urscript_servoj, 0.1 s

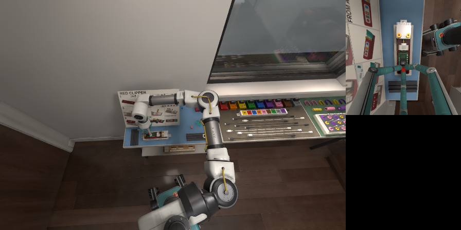R joints 103 25 -106 91 -82 79 113, 525 -16 77, -1 -1 -100, -66 75 0, 8, tips 0 -11 199, 10 5 200, -9 6 199. Torso joints 305. Base. Head -22 60. Camera 102 -31 1010, 46 -19 -87, -38 -92 0
servoj([1.8034, 0.4448, -1.8485, 1.5912, -1.4273, 1.3723, 1.9649])
rq_move(243)
set_thumb([0.000, -0.011, 0.199])
set_index([0.010, 0.005, 0.200])
set_middle([-0.009, 0.006, 0.199])
set_torso([0.305])
set_base([0.000, 0.000, 0.0000])
set_head([-0.3923, 1.0492])

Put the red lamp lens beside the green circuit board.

servoj([1.7780, 0.4293, -1.8568, 1.5775, -1.4475, 1.3491, 1.9866])
rq_move(255)
set_thumb([0.000, -0.007, 0.199])
set_index([0.005, 0.002, 0.198])
set_middle([-0.004, 0.003, 0.197])
set_base([0.000, 0.000, -0.0001])
